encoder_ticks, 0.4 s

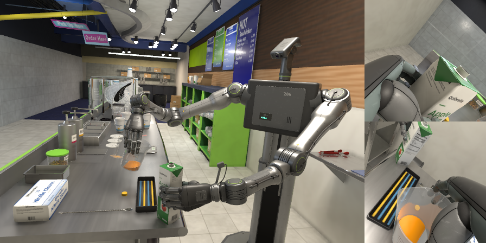R joints 31 55 83 72 -86 -38, 666 -541 198, 2 -10 -99, 73 68 -6, 114, tips 19 -4 148, 26 133 142, 6 125 149, -14 123 145, -33 122 123. L joints 52 -10 36 79 -40 -4, 794 -208 138, -15 -96 -24, -99 16 0, 61, tips 18 -17 148, 24 -95 149, 5 -96 149, -15 -96 145, -33 -106 130. Torso joints 865. Camera 1430 272 559, -80 -56 -19, -58 81 6
2398,2677,2993,2870,1072,1614,114,19,-4,148,26,133,142,6,125,149,-14,123,145,-33,122,123,2645,1937,2456,2947,1591,2005,61,18,-17,148,24,-95,149,5,-96,149,-15,-96,145,-33,-106,130,865

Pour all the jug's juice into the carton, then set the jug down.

2508,2565,2979,2769,998,1475,101,16,13,149,25,113,148,5,107,150,-14,123,145,-33,122,123,2645,1937,2458,2942,1591,2012,47,21,-51,141,24,-76,146,5,-87,147,-15,-91,144,-33,-106,130,865
